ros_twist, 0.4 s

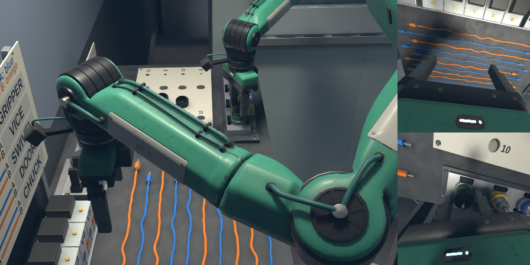R 377 -246 939, 1 0 -100, 42 -91 0, 47. L 619 296 1117, 0 0 -100, 0 -100 0, 110. Base. Camera 456 890 1676, 2 -81 -59, -100 -1 -2

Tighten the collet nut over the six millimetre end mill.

right_twist: {linear: {x: -0.002, y: 0.002, z: 0.001}, angular: {x: 0.00, y: 0.00, z: 2.03}}
right_gripper: {position: 0.047}
left_twist: {linear: {x: 0.000, y: 0.000, z: 0.000}, angular: {x: 0.00, y: 0.00, z: 0.00}}
left_gripper: {position: 0.110}
cmd_vel: {linear: {x: 0.000, y: 0.000}, angular: {z: 0.000}}
